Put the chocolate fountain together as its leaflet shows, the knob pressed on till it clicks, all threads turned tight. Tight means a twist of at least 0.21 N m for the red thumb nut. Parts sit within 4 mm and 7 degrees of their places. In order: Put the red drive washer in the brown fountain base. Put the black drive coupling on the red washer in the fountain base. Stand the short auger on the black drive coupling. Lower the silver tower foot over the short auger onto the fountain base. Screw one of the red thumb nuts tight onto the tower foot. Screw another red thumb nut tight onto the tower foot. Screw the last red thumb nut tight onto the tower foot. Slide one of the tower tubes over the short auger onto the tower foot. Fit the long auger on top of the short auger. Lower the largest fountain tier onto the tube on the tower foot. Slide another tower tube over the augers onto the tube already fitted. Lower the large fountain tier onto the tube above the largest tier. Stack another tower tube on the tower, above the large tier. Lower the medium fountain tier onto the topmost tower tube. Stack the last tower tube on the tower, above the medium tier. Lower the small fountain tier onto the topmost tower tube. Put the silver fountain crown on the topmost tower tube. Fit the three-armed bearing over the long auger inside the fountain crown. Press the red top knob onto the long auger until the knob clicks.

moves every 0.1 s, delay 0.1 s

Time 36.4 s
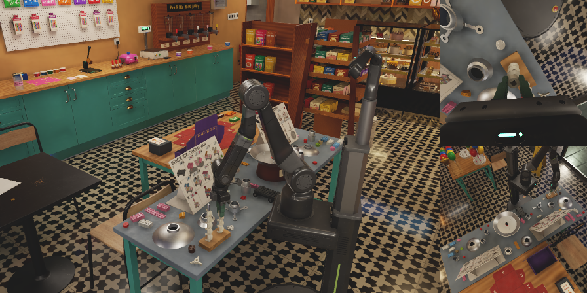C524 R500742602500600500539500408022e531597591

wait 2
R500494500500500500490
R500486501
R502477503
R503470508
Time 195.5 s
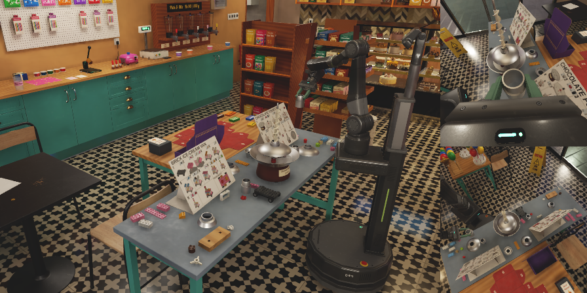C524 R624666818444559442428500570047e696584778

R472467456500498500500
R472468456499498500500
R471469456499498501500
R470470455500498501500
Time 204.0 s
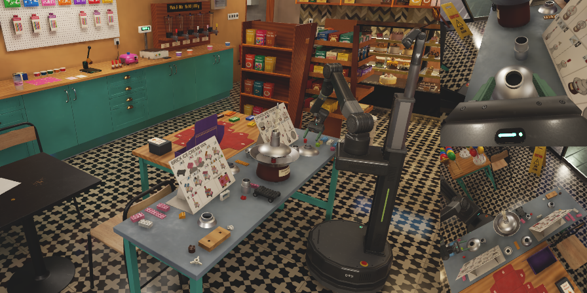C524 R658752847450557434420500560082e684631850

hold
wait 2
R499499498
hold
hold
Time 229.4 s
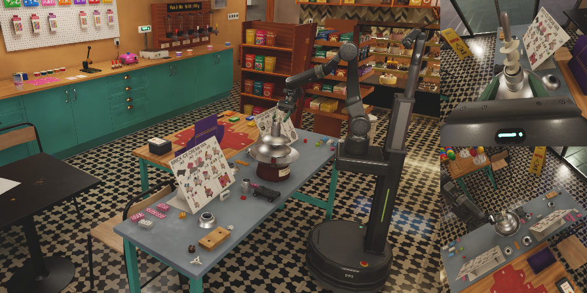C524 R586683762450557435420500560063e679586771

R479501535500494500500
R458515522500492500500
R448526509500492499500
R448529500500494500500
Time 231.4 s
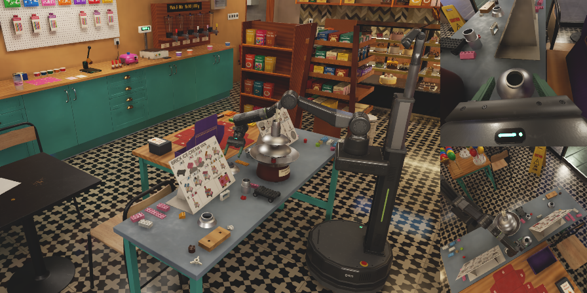C524 R517752778469557424407500537082e606664792

hold
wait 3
R501498499
hold
hold
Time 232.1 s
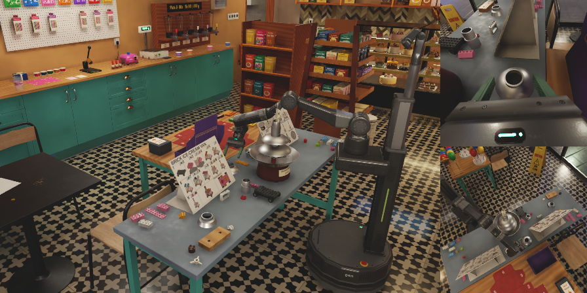C524 R517752778469557424407500538082e606663792

hold
R500504495
R498510490
R495517485
R495521483
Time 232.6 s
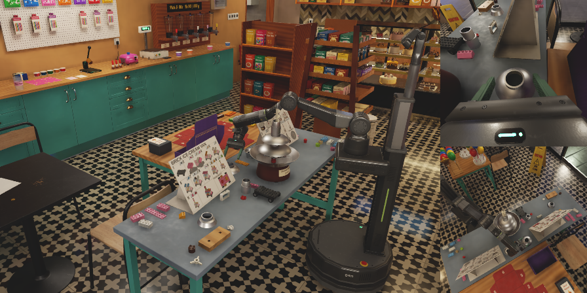C524 R516755775469557424407500538082e605667790

R497521486
R498515493500500500500
R500507498
R501502499
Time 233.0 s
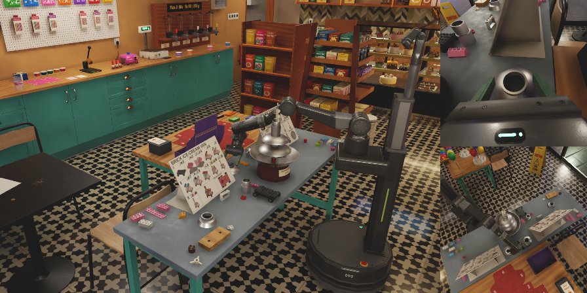C524 R514763770469557424407500538082e603672788

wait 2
R501499500500500500460
R501499500500500500460
R501499500500500500460
hold
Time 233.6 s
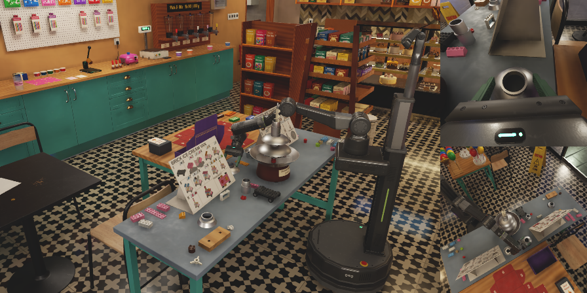C524 R514764770469557424407500538082e603673788

R501499500500500500460
R501499500500500500460
R501499500500500500490
R501499500500500500490
R501499500500500500490
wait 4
R501492500
R502482500
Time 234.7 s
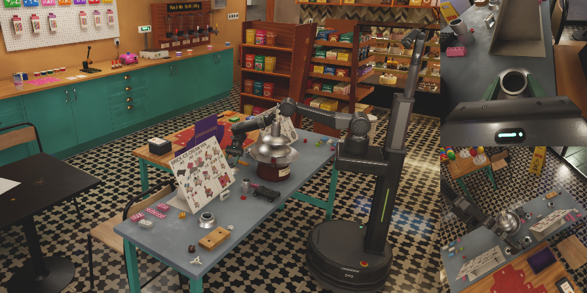C524 R514764770469558424407500538057e603672788

R504467499
R507454498
R512444497
R515439497
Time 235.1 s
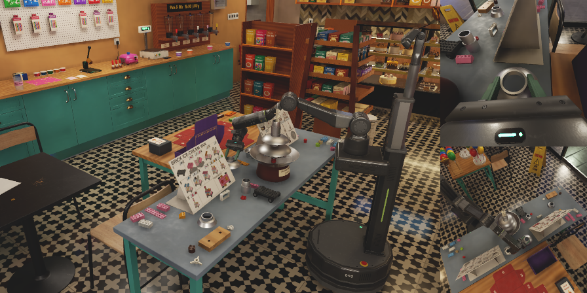C524 R516748769469558424407500538057e607655787

R516437497
R517437496
R517437496
R518436496
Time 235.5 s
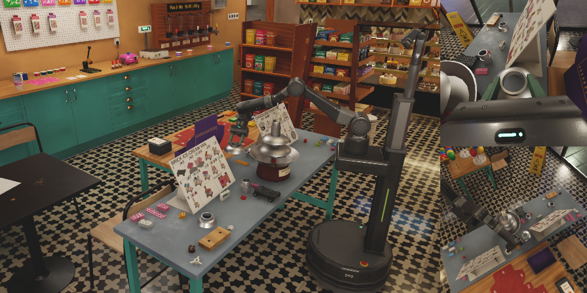C524 R522724768469558424407500538057e615638785

R518437496
R519438496
R520438495
R521438495
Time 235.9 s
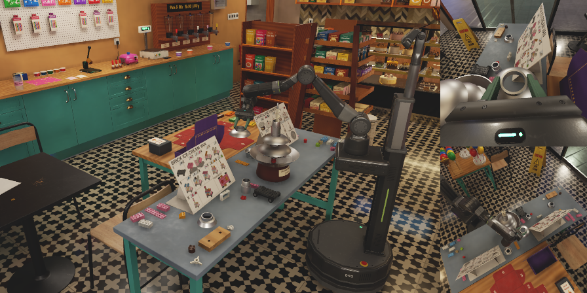C524 R531693766469558424407500538057e631615781

R523439495
R524440495
R526440494
R529442493
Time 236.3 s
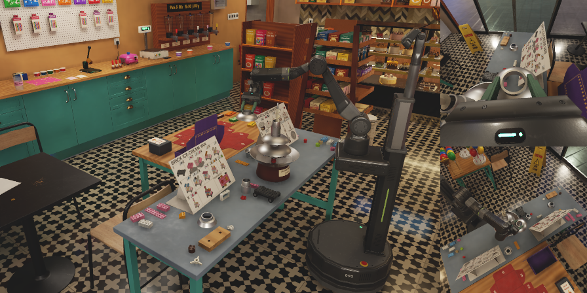C524 R539670764469558424407500538057e642605778

R534445493
R539449492
R547459490
R553471488
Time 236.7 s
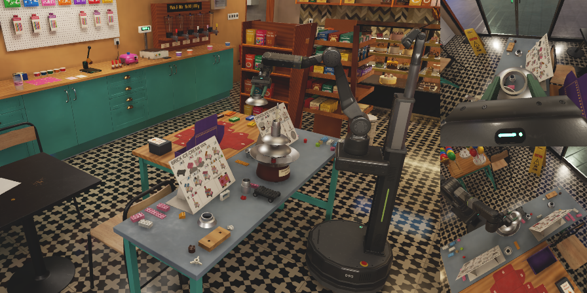C524 R556644760469558424407500538057e665591772

R552488488
R547502489
R533507492
R520506495
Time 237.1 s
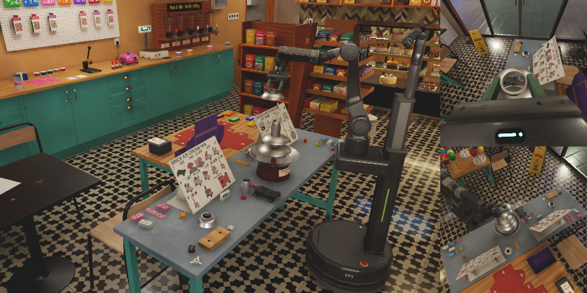C524 R577640755469557424407500538057e683585768

R509504498
hold
hold
R501499500
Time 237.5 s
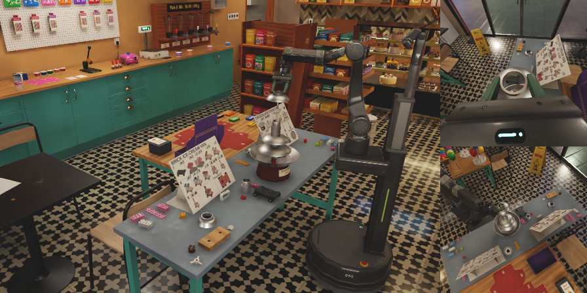C524 R581642754469558424407500538057e685584768

R501500500
R502505499
R502512499
R502519499
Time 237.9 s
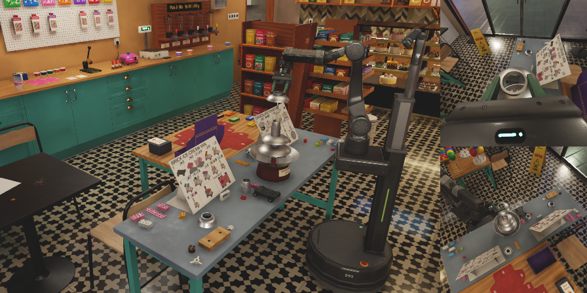C524 R581643754469558424407500538057e684584768

R501525500
R501527500
R501527500
R501528500
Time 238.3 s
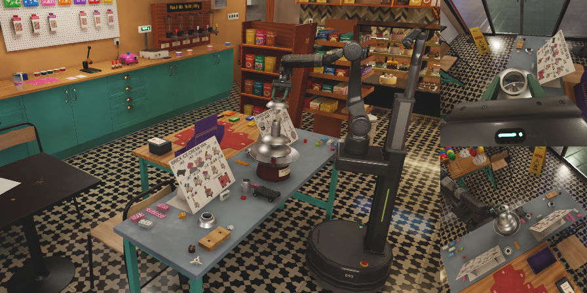C524 R581653753469557424407500538057e682585768

R501529500
R501532500
R502535500
R502530500
